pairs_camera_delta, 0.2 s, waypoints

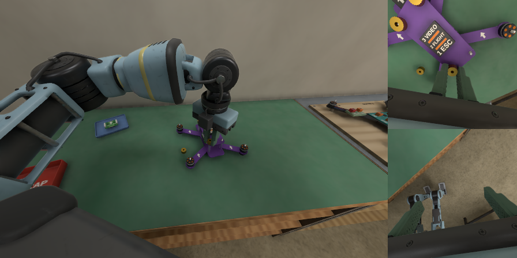R 394 113 135, 0 72 69, 95 22 -24, 110. L 52 33 406, 0 73 68, 74 46 -49, 17. Base. Head 19 44. Camera 380, 0 -72 -69

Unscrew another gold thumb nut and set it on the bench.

R: position x=+0 y=+0 z=+0 | L: position x=+0 y=+0 z=+0 rotation rx=+0.0 ry=-20.9 rz=-19.9 grip=-5 | base forward=+0 left=+0 turn_left=+0.0
